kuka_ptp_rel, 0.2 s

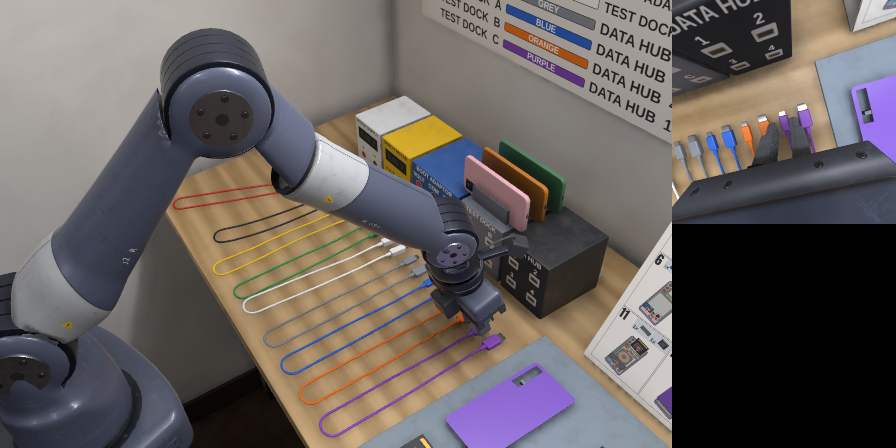R joints 35 53 79 9 32 -22, 535 -307 26, 27 -9 -96, -33 -95 0, 18. Torso joints 488. Camera -18 -600 771, 53 54 -66, 65 -75 -9

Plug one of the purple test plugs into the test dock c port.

PTP_REL {A1 -0.03, A2 0.57, A3 0.03, A4 0.13, A5 -0.60, A6 -0.13}
